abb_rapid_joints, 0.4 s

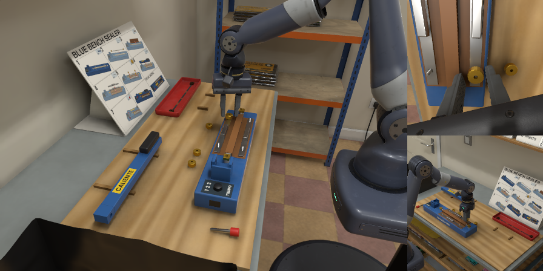R joints 10 33 86 0 61 61, 503 -82 952, 0 0 -100, 95 32 -1, 31. Torso joints 488. Base. Camera 381 759 1408, 20 -82 -54, -97 -25 2
MoveAbsJ [10.3,32.8,86.3,-0.3,61.1,61.4], vmax, fine, tool0;
g_MoveTo 30.7;
Set_torso [488.1];
Set_base [0.0,0.0,0.0];

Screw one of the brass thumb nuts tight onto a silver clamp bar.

MoveAbsJ [10.6,33.1,86.9,0.2,60.0,15.3], vmax, fine, tool0;
g_MoveTo 11.7;
Set_base [0.0,0.1,0.0];
